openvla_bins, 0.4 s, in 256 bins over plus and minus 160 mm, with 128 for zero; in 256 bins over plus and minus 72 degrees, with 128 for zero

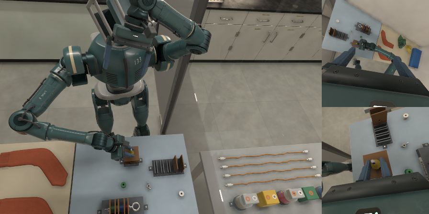R -148 227 1057, 55 39 74, 12 84 -53, 26. L -114 -123 668, -30 87 38, -88 -9 -47, 110. Base. Camera 1153, 12 -55 -83

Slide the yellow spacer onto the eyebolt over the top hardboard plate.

128 128 129 129 128 128 101 128 128 128 128 128 128 255 128 128 128
